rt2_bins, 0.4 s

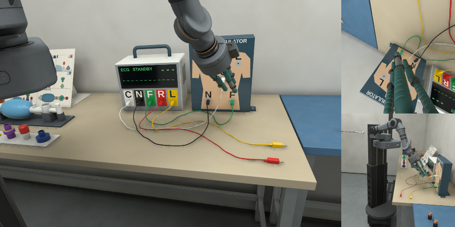R 671 -25 160, 64 20 -75, -71 -22 -67, 26. Base. Camera 128 -581 432, 43 79 -43, 86 -51 -8

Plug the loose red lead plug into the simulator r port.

0 109 91 109 127 137 74 202 128 128 128
